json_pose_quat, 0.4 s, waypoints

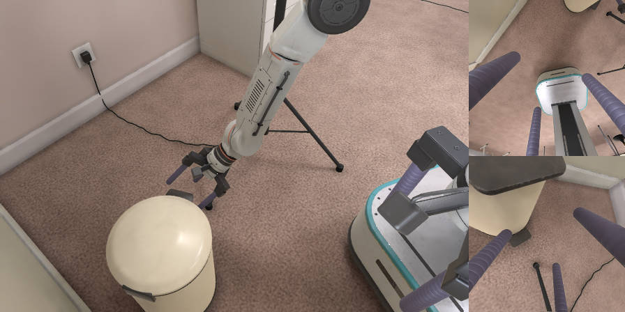R 694 -435 280, 68 -5 -73, 70 -26 67, 116. L 512 45 740, 0 0 -100, 0 -100 0, 116. Camera 764 87 1075, -24 -58 -78, -93 37 1
{"right": {"position": [0.694, -0.435, 0.280], "rotation": [0.243, 0.744, 0.559, 0.276], "gripper": 0.116}, "left": {"position": [0.512, 0.045, 0.740], "rotation": [0.001, -1.000, 0.000, 0.000], "gripper": 0.116}}

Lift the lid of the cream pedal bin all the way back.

{"right": {"position": [0.695, -0.433, 0.340], "rotation": [0.244, 0.743, 0.559, 0.276]}, "left": {"rotation": [0.000, -1.000, 0.000, 0.000]}}
